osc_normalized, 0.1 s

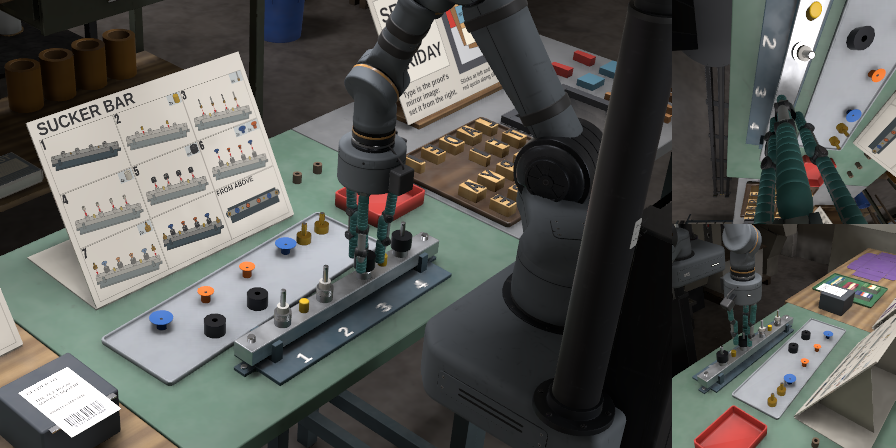R 440 -69 83, 0 0 -100, 54 84 0, 32. Camera -468 1065 1046, 55 -64 -53, -74 -67 5

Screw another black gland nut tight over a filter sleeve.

[-0.005, 0.003, -0.001, 0.001, 0.000, -0.331, 0.64]
